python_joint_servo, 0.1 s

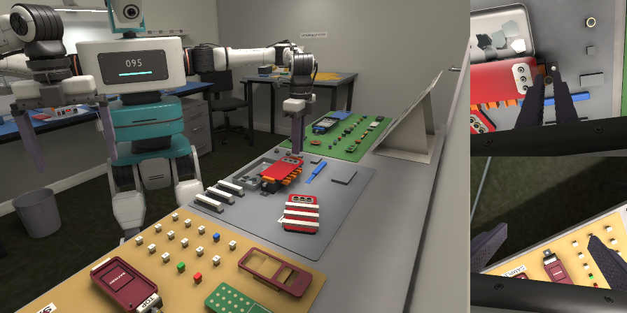R joints 105 26 -91 78 -78 98 -126, 521 -131 190, 0 0 -100, 0 100 0, 128. L joints 94 83 -95 104 90 -89 57, 395 456 70, -1 0 -100, -58 81 0, 14. Torso joints 311. Camera 1133 40 417, -88 25 -40, 29 96 -5
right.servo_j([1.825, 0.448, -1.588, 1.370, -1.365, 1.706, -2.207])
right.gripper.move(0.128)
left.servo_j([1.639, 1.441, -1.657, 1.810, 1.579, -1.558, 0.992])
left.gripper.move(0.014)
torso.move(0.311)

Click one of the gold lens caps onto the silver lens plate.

right.servo_j([1.826, 0.448, -1.589, 1.370, -1.364, 1.706, -2.207])
left.servo_j([1.693, 1.337, -1.729, 1.752, 1.594, -1.528, 1.036])
left.gripper.move(0.000)
